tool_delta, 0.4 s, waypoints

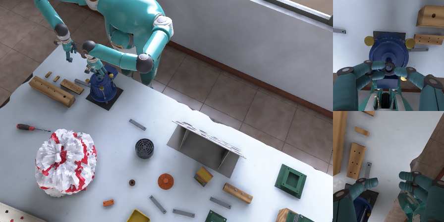R -553 1381 1103, 0 100 1, 8 -1 100, 40, tips 0 -29 129, 12 28 131, -12 28 130. L -350 1296 905, 0 100 0, -88 0 48, 18, tips 0 20 130, 12 -15 131, -12 -15 131. Base. Camera 1529, 3 89 46, 100 -4 0

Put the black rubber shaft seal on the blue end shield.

R500500500500500500499t500500500i500500500m500500501 L499499510500501500485t500496498i500503499m500503498 B500500500
